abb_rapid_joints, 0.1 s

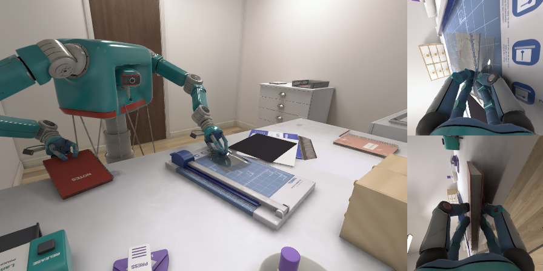R joints -41 58 -76 130 -98 -97 -17, 50 -344 40, 86 -40 -32, 10 74 -67, 15, tips 0 -18 121, 10 0 120, 0 10 120, -21 0 122. L joints 69 12 -86 68 -164 26 -67, 562 -122 34, 58 -62 -53, -78 -21 -60, 1, tips 0 5 123, 8 0 124, 0 -9 126, -5 0 123. Torso joints 403. Camera 656 -879 376, -21 92 -34, 97 23 1
T_ROB_R: MoveAbsJ [-41.0,57.6,-76.5,130.1,-97.7,-97.4,-16.6], vmax, fine, tool0;
T_ROB_R: g_MoveTo 14.9;
T_ROB_R: Set_thumb [0.0,-18.3,120.9];
T_ROB_R: Set_index [10.1,0.0,120.3];
T_ROB_R: Set_middle [0.0,9.9,120.2];
T_ROB_R: Set_ring [-20.9,0.0,122.4];
T_ROB_L: MoveAbsJ [69.3,12.5,-86.1,68.2,-164.3,25.8,-67.3], vmax, fine, tool0;
T_ROB_L: g_MoveTo 0.7;
T_ROB_L: Set_thumb [0.0,5.3,123.3];
T_ROB_L: Set_index [7.8,0.0,123.8];
T_ROB_L: Set_middle [0.0,-8.8,125.7];
T_ROB_L: Set_ring [-4.6,0.0,123.1];
Set_torso [403.2];

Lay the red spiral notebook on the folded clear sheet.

T_ROB_R: MoveAbsJ [-39.7,64.2,-75.9,134.7,-98.8,-94.8,-16.7], vmax, fine, tool0;
T_ROB_R: g_MoveTo 0.2;
T_ROB_R: Set_thumb [0.0,15.5,92.6];
T_ROB_R: Set_index [-29.8,0.0,73.3];
T_ROB_R: Set_middle [-1.0,-29.9,74.2];
T_ROB_R: Set_ring [25.8,0.0,71.4];
T_ROB_L: MoveAbsJ [69.2,12.4,-86.1,67.8,-164.1,25.7,-67.3], vmax, fine, tool0;
T_ROB_L: g_MoveTo 0.0;
T_ROB_L: Set_thumb [0.0,-29.0,90.6];
T_ROB_L: Set_index [-36.1,0.0,71.5];
T_ROB_L: Set_middle [0.0,37.6,66.8];
T_ROB_L: Set_ring [36.6,0.0,70.0];
